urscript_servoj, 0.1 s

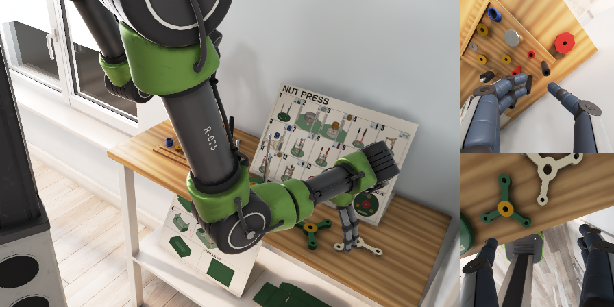R joints 0 12 83 40 -98 88, 531 -147 99, 0 0 -100, 13 -99 0, 126, tips 0 -75 146, 12 74 147, -12 74 147. L joints 29 19 81 -22 -67 -144, 556 525 151, -1 -1 -100, 47 88 -1, 32, tips 0 25 145, 12 -25 146, -12 -24 146. Torso joints 771. Base. Camera -88 -629 770, 47 70 -55, 85 -52 7
servoj([-0.0061, 0.2041, 1.4473, 0.7030, -1.7088, 1.5291]) # right
rq_move(0) # right
set_thumb([0.000, -0.075, 0.146]) # right
set_index([0.012, 0.074, 0.147]) # right
set_middle([-0.012, 0.074, 0.147]) # right
servoj([0.5013, 0.3384, 1.4150, -0.3877, -1.1761, -2.5210]) # left
rq_move(190) # left
set_thumb([0.000, 0.025, 0.145]) # left
set_index([0.012, -0.025, 0.146]) # left
set_middle([-0.012, -0.024, 0.146]) # left
set_torso([0.771])
set_base([0.000, 0.000, 0.0000])

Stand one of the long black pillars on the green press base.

servoj([-0.0057, 0.2034, 1.4485, 0.7029, -1.7094, 1.5292]) # right
servoj([0.5291, 0.3774, 1.2801, -0.4250, -1.0914, -2.4505]) # left
rq_move(189) # left
set_index([0.012, -0.024, 0.147]) # left
set_middle([-0.012, -0.025, 0.147]) # left
set_base([0.000, 0.000, 0.0002])
